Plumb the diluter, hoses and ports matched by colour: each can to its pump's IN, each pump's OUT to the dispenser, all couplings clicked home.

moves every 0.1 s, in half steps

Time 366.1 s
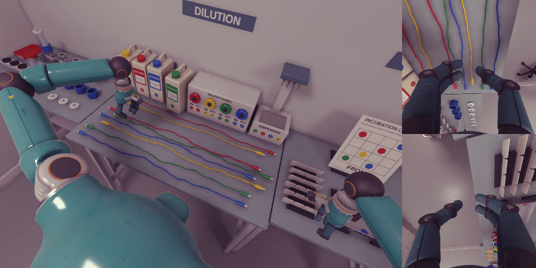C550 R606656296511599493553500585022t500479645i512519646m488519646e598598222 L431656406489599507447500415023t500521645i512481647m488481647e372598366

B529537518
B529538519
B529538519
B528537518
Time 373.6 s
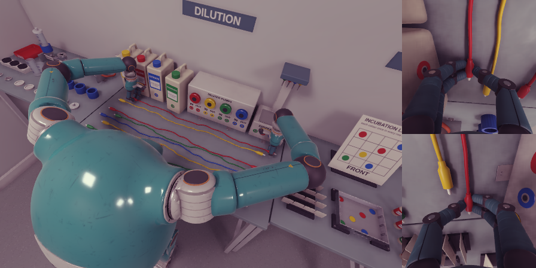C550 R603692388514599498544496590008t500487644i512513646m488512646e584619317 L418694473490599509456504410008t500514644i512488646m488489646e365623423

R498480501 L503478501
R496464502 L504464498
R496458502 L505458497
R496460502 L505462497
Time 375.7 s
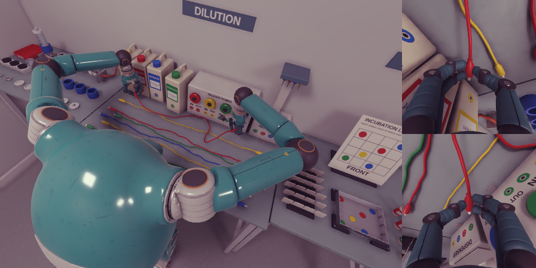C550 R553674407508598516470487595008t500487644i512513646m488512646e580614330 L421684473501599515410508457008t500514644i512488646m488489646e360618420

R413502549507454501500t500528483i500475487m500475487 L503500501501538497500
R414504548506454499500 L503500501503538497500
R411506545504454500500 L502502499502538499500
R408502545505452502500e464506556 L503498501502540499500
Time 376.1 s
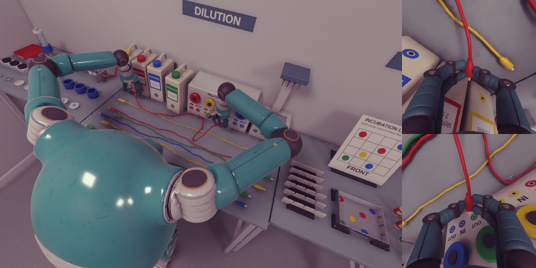C550 R534674417502598522440484578008t500487644i512513646m488512646e573617342 L421684472507599515402510484008t500514644i512488646m488489646e358617419

R403502543507452501500 L503498501504540498500
R398504542507454501500 L502500499504540498500
R396506546506454499500 L502500499502542499500
R395508550506456499500 L501500502502542499500
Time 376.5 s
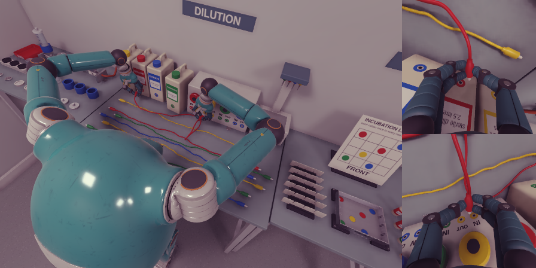C550 R512675427493596525417481552008t500487644i512513646m488512646e563619355 L422683472513598513402511515008t500514644i512488646m488489646e356618418

R412516554504470500500 L501500502501536497500
R437522553503484501500 L501500502501528497500
R467526544 L503498501502520499500
R490524531 L502500499502514499500
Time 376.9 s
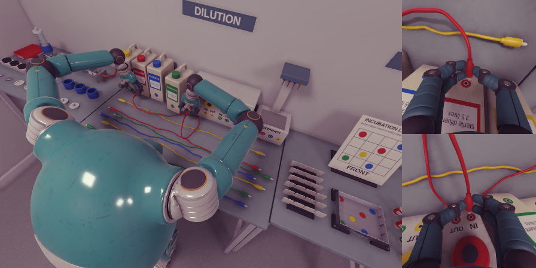C550 R497679438489596526410480538008t500487644i512513646m488512646e551623365 L422683473517598511408512536008t500514644i512488646m488489646e356618418

R502518519e488502508 L502500499500508500500
R505510511 L500500500500504500500
R503504505 L500500500500502500500
hold
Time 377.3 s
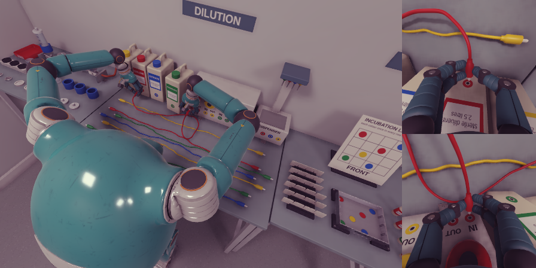C550 R498682441489596526410480538008t500487644i512513646m488512646e549623366 L423683473518598510409513540008t500514644i512488646m488489646e356618418

L500500500
hold
hold
R502500504 L503500503501502502500
R504498509499502498500 L505500506501504502500
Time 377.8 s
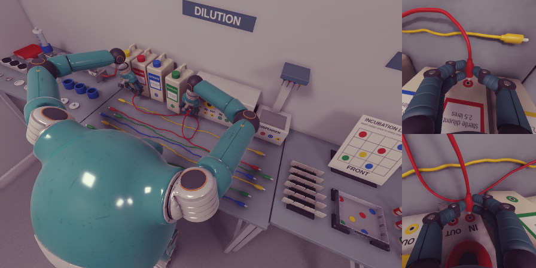C550 R498682442489596526410480538008t500487644i512513646m488512646e549623366 L423683473517598510410512541008t500514644i512488646m488489646e356618418

R504498514 L506500508t500471483i500526486
R505500515 L507500510498502501500
R506502513 L507502510
R505502511 L504504509
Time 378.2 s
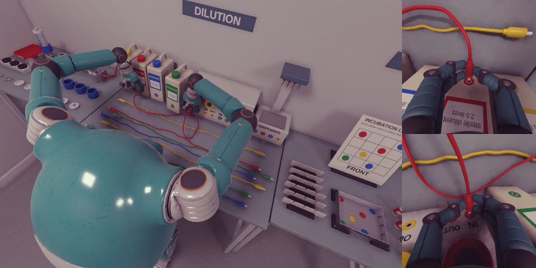C550 R499682444490596526410480539008t500487644i512513646m488512646e547623368 L424684475517598509410512542008t500514644i512488646m488489646e359619420

R502504510 L503504507
R502506508 L503504507
R503504505 L503504505
L502502504
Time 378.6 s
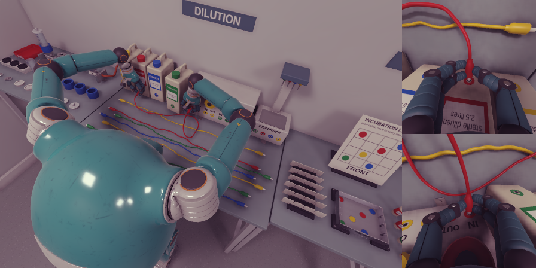C550 R500683446490596526410480539008t500487644i512513646m488512646e546624368 L425685476517598509410512542008t500514644i512488646m488489646e360620420

R502498504t500528484 L502498504
R502498504 L502496504
R503498505 L503496505
R506498508 L503498507
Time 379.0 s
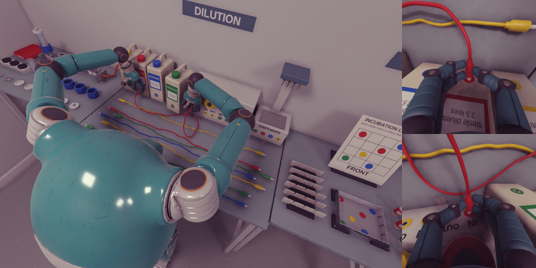C550 R500682447490596525410480539008t500487644i512513646m488512646e546624368 L425684477517598509410512542008t500514644i512488646m488489646e361620421

R509498514 L505500511
R512500516 L506500513
R512500516 L507500515502500499500
L508500516
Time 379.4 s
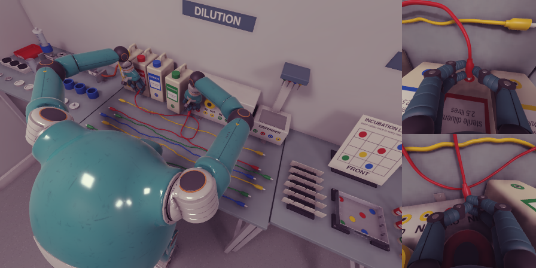C550 R501682448490596526410480539000t500500639i512502641m488502642e545624369 L426684478517598509410512542008t500514644i512488646m488489646e363621421

R506508508t500518489i500486493m500483492
R505506506498500501500 Li500525487
Rt500490507i500506505m500506505
Rt500493506i500504505m500503504
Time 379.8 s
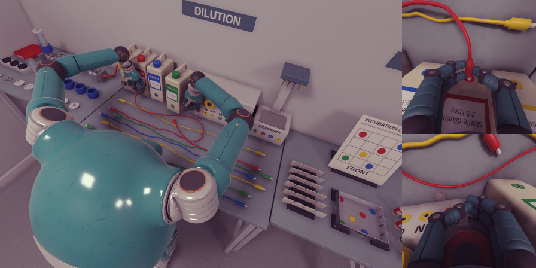C550 R501682448490596526410480539000t500497642i512505644m488503644e544624369 L426684478517598509410512542008t500514644i512488646m488489646e363621422

Rt500495505i500502504m500502503
R502504504500500500500t500499502i500498501m500501502 L502502504500500500500
Rt500509496i500491496m500494498
R503504505t500522487i500482490m500484492
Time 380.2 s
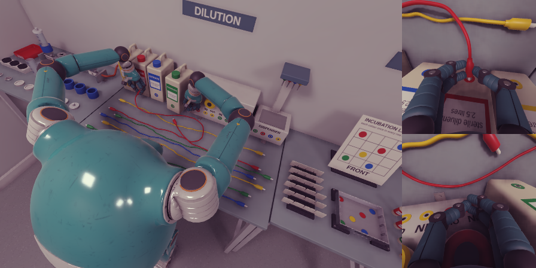C550 R501681448490596527410480538000t500497644i512504646m488502645e545624369 L426684478516598508410511542008t500514644i512488646m488489646e363621421

Rt500528480i500476486m500478487 L503502505
Ri500478487m500478487
Rt500522484i500481489m500480488
Rt500515490i500487493m500486492
Rt500509493i500492495m500491495 L499500498
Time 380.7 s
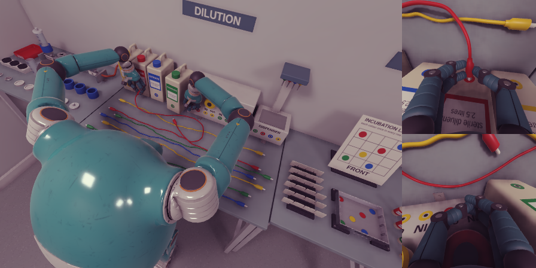C550 R501681448490596526410480538000t500501641i512501644m488500644e545624369 L426684478517598508410512542008t500514644i512488646m488489646e363621421

Rt500503497i500497498m500495498 L493498490
Rt500498500i500502501m500500501 L491498484
Rt500495502i500505502m500504502 L490498483
Rt500495502 L492498488
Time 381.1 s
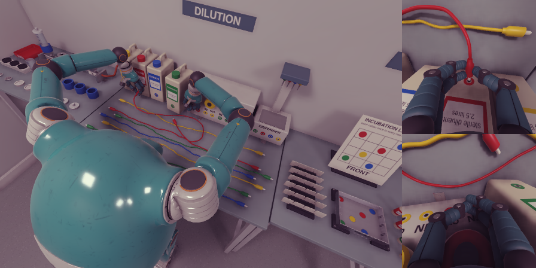C550 R501681448490596526410480538000t500497642i512503645m488501645e545624369 L424683475517598509410511542008t500514644i512488646m488489646e359620420

Rt500496501 L497500493
Rm500504502
L500500500
Rt500497501
hold
Ri500499500m500505502
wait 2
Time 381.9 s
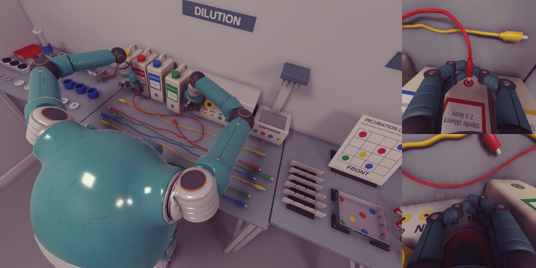C550 R501681448490596526410480538000t500494643i512505646m488501645e545624369 L423683474517598509410512542008t500514644i512488646m488489646e358619419

hold
Rt500497500
Ri500499499m500505502 L501502502
hold
Ri500499500
Rt500501500i500498500m500504502
Rt500513493i500489495m500494497
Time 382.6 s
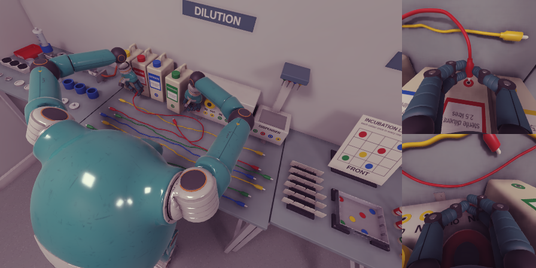C550 R501682448490596526410480539000t500493642i512504646m488502645e545624369 L423683474517598509410512542008t500514644i512488646m488489646e358619419

R502504504t500515492i500488494m500493496
R501502502t500504497i500497497m500501499
R500498496498498501500t500487502i500511501m500515503
R495492485497492499500t500479504i500518503m500522504
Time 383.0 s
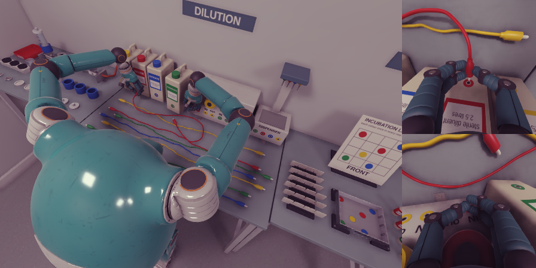C550 R501681448490596526409480538000t500490641i512506645m488508645e545624369 L423683474517598509410512542008t500514644i512488646m488489646e358619419

R488486475497484497500i500517503m500520504
R483482464497474495500t500490502i500510501m500511501
R477478455497468495500m500503500
R470476454495462494500t500500501
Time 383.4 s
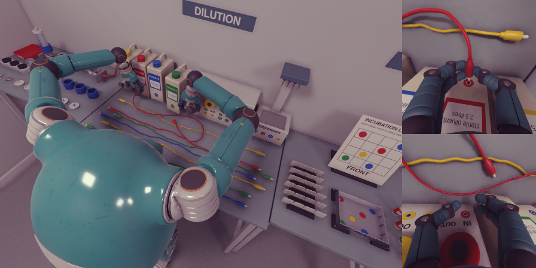C550 R497677439489597522403485519028t500476644i512519646m488523648e548621367 L423683474517598509410512542008t500514644i512488646m488489646e358619419

R465476457494458492500t500501500m500499499
R457480465496456491500t500502500m500498499
R449488475496456491500t500502500
R446506492494458492500
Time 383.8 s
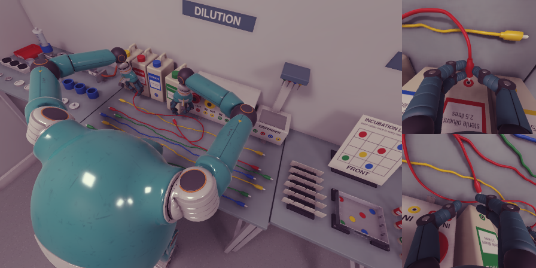C550 R487674432490598515401492487025t500478645i512519646m488521647e546618369 L423683474517598509410512542008t500514644i512488646m488489646e358619419

R451524503495460494500m500499500
R467536504497464495500
R483542501497472495500t500501501m500499500e475512512
R494540501498482496500m500499500 L500500500
